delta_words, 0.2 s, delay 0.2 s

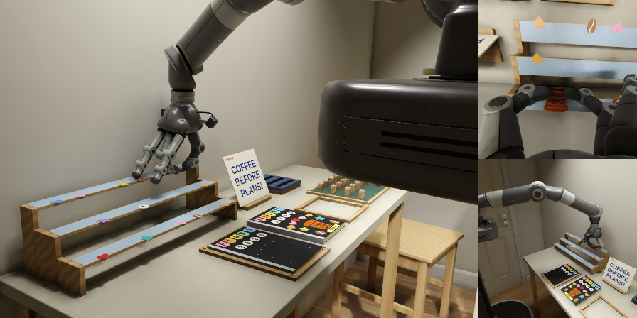R -145 262 1090, -4 100 3, -55 0 -83, 23, tips 0 -25 158, 30 121 161, 0 21 161, -30 121 160. Base. Camera 399, 0 21 98, 100 -2 0

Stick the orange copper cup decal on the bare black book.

R away 1 close 15t500500500i500493505m500497499r500494505 B500500500
